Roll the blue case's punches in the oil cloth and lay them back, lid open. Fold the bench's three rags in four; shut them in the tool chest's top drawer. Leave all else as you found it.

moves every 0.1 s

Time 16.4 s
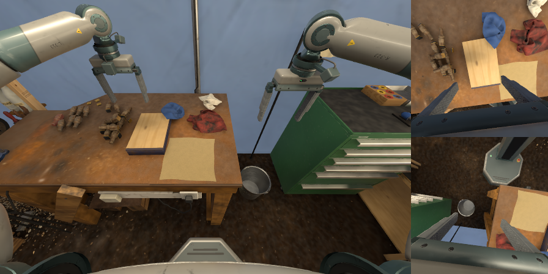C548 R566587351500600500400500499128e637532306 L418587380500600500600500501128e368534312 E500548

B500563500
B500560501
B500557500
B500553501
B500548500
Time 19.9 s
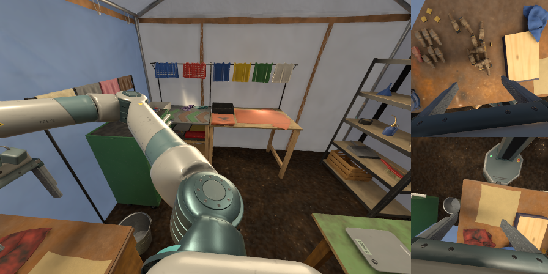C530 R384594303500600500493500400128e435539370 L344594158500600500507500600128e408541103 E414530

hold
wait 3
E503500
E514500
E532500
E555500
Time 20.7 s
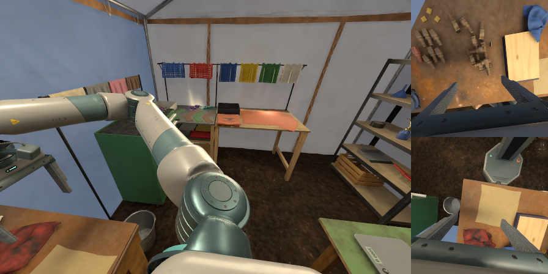C530 R389594311500600500486500401128e444539375 L339594169500600500514500599128e399541109 E418530

E579500
E602500
E623500
E642500
E658500
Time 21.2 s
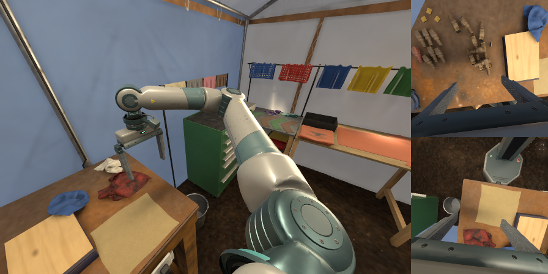C530 R454594358500600500434500425128e535539380 L334594267500600500566500575128e351541184 E452530

E671500
E681500
E688500
E691500
E691500
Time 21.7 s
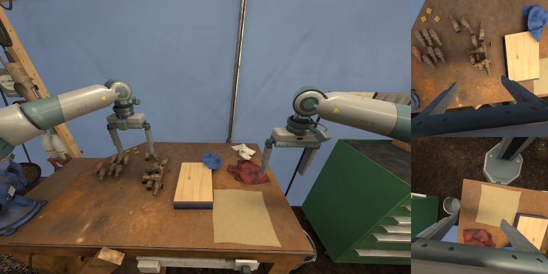C530 R580594339500600500401500511128e645539285 L437594385500600500599500489128e379541324 E507530

E687500
E680500
E669500
E655500
E638500
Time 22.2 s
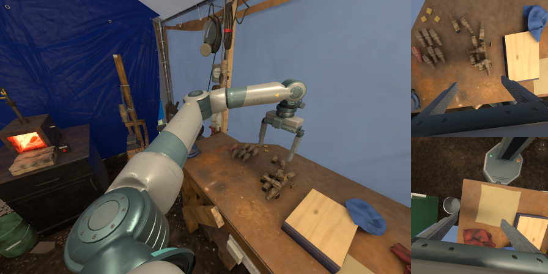C530 R637594232500600500448500585128e634539148 L586594374500600500552500415128e502541382 E559530

E618500
E597500
E574500
E549500
hold
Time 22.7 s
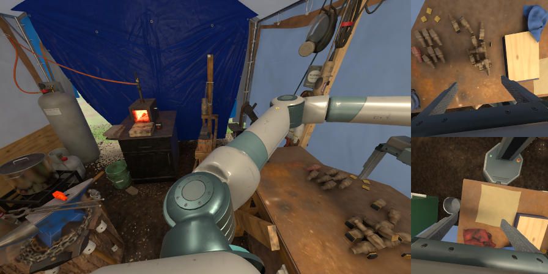C530 R626594172500600500490500600128e587539097 L640594322500600500510500400128e568541365 E585530

hold
hold
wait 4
E495501
E478505
E450512
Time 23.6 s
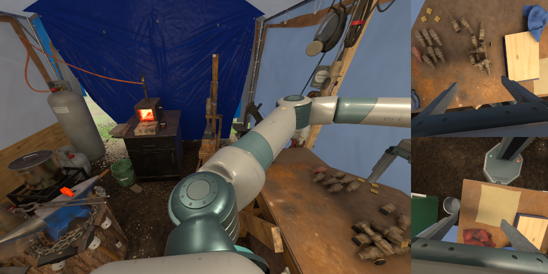C530 R625594171500600500490500600128e586539097 L640594322500600500510500400128e568541365 E585530

E418519
E387526
E362532
E345536
E336538
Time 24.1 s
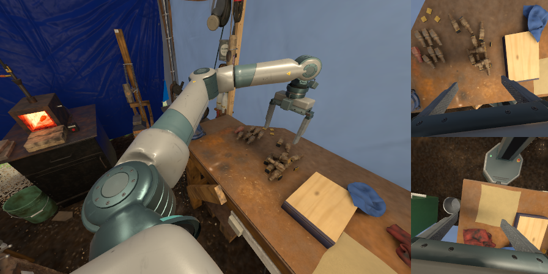C538 R636591250500600500438500578128e643536166 L567591384500600500562500422128e483538382 E552538

E337538
E348536
E367531
E395525
E428517
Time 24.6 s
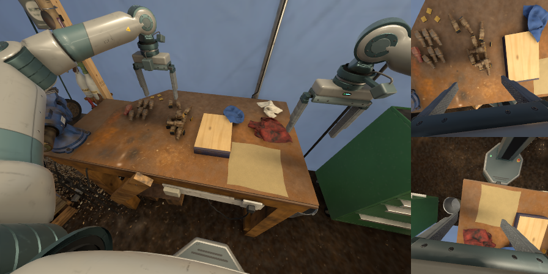C548 R582587341500600500401500513128e646532286 L440587390500600500599500487128e381534330 E508548

hold
hold
hold
hold
hold
hold
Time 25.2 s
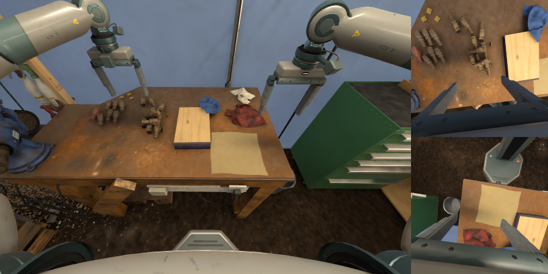C550 R566587352500600500400500500128e637532306 L418587381500600500600500500128e368534313 E500550

hold
L508502501501500500460
L518505504502500500460
L532510508503500500460
L542514511504500500500
L549517513504500500500
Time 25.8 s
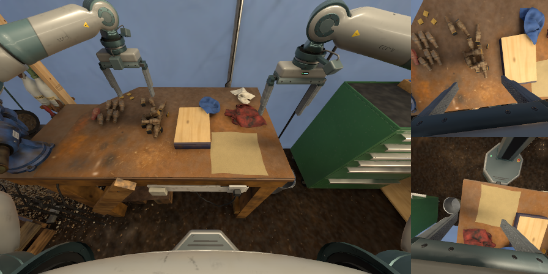C550 R566586352500600500400500500128e637532306 L426589383500600502600500501128e372535316 E500550

L553518514505500500500
L554518514505500500472
L554518514505500500500
L554518515505500499500
L554518515506501499500
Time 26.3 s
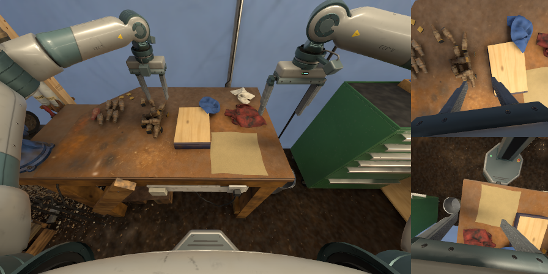C550 R566587352500600500400500500128e637532306 L444596388499600507600501501070e384538325 E500550

L554518515506501499500e538508521
L554518515506501500500e542505521
L554518514506500500500e543507520
L553518514505500500500e543509518
L553518514505500499500
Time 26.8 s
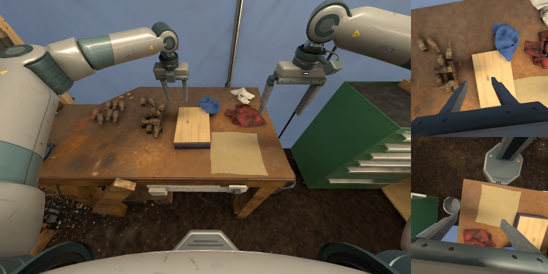C550 R566586352500600500400500500128e637532306 L465603395499599514600501500070e399540333 E500550

L553518515505500499500
L553518515506500499500
L553518515506500500500
L553518514506500500500
L552517514505500500500
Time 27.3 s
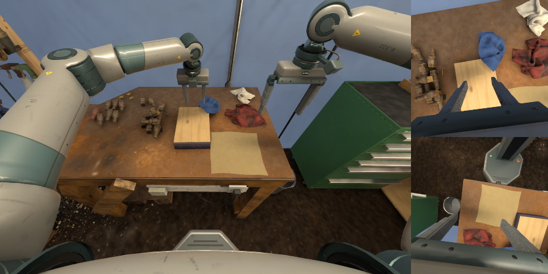C550 R566586352500600500400500500128e637531306 L487611402500598521600500500070e417544339 E500550

L545515512505500500500
L536511510
L522507506
L511503502502500499500
hold
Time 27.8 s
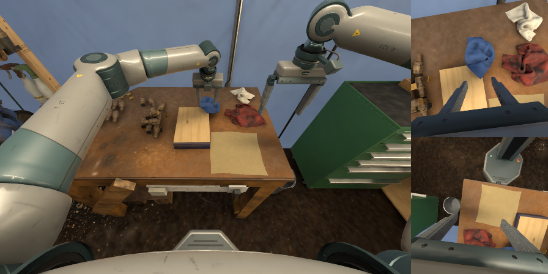C550 R566586351500600500400500500128e636531306 L500616405499597525600501500070e429547341 E500550

hold
hold
hold
hold
hold
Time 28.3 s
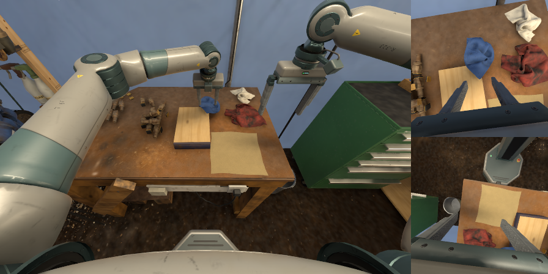C550 R566586352500600500400500500128e637531306 L501616406500597526600500500070e429547341 E500550

hold
L498498498
hold
hold
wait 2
L499503500
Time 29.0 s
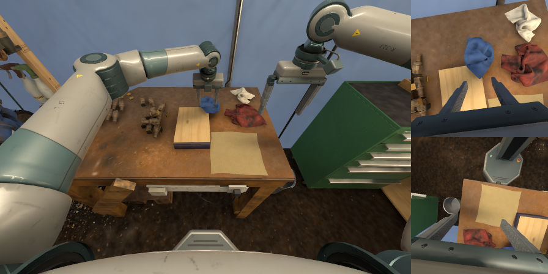C550 R566586352500600500400500500128e637531306 L501616405500597526600500500070e429547341 E500550

L499509501
L499517504
L498523506
L498527508
L498528509
